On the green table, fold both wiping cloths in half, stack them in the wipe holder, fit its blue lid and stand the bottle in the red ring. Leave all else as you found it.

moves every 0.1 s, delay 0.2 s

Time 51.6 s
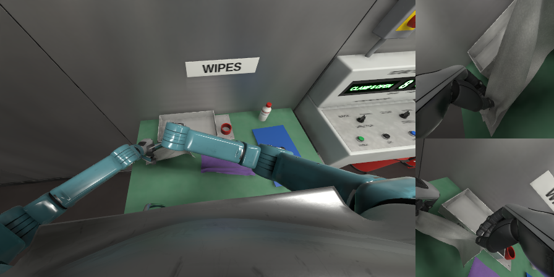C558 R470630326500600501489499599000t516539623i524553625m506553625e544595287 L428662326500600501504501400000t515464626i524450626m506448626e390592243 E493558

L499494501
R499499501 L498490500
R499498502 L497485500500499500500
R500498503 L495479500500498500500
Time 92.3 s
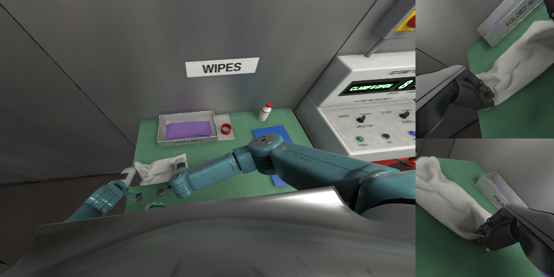C558 R469664302500600501480499598000t515536626i525550626m506552626e541590291 L418664291499600501520501402000t515462626i525450626m506448626e393593204 E493558

Rt501518495i497493498m499494497 Lt501482494i497507497m499506496
hold
R501502500
R501502500
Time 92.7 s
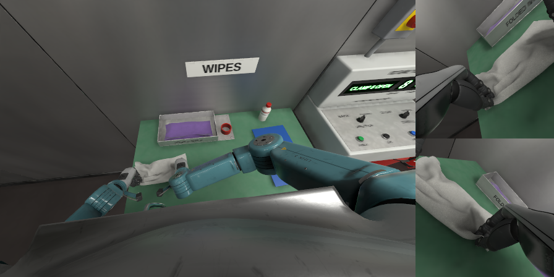C558 R469664302500600501480499598000t515536626i524549625m507551626e541590291 L418664291499600501520501402000t514461625i524451625m506449625e393593204 E493558

R501500500t502517494 L499501500
R501498500i498493497e504504497 L499499500
R501496501e505506496 L499496500
R500493502e504503498 L499493501
R500488503 L499488503
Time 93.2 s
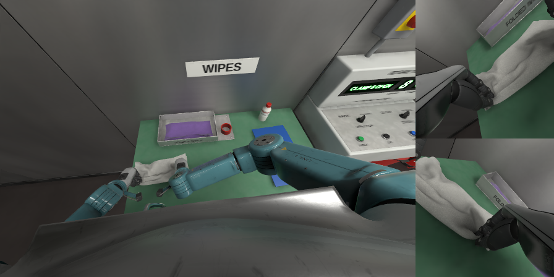C558 R469663301500600501480499598000t515536625i524549625m506551626e542591290 L418664291499600500520500402000t514461625i524451625m506449625e392592204 E493558

R500481505 L499481505
R499474508500501500500 L498473507500501499500
R499469509 L498469508
R499469508e502487513 L498469508
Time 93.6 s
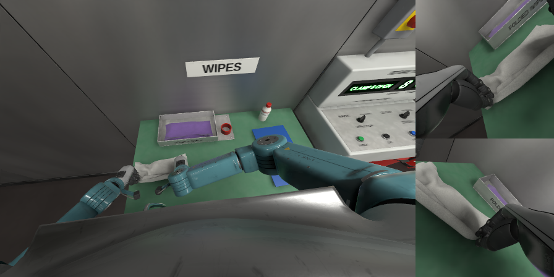C558 R469658302500600501480499598000t514536625i524548625m506550625e544590292 L417658292499600501520501402000t514460625i524451625m506449625e391591204 E493558

R499475506 L499475507
R499486504 L499487504
L500496501
hold
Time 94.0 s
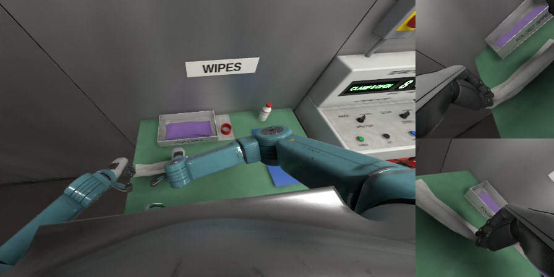C558 R468646306500600501481499598000t514536625i524548625m506550625e544586296 L417646295500600501519501402000t514460625i524450625m506449625e385587207 E493558

hold
R501508495 L501508496
R501517491 L502516492
R502522488 L502521489
